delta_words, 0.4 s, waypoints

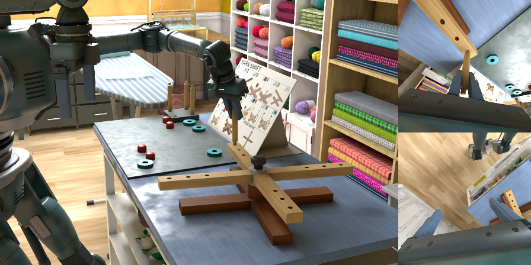R -232 274 968, 0 100 0, 17 0 99, 110. L 109 456 1483, 29 92 27, -77 5 64, 16. Base. Camera 634, 0 33 95, 100 0 0

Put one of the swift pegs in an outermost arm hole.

R right 1 L up 16 near 6 tipaway 4 tipleft 1 close 16 B500501500
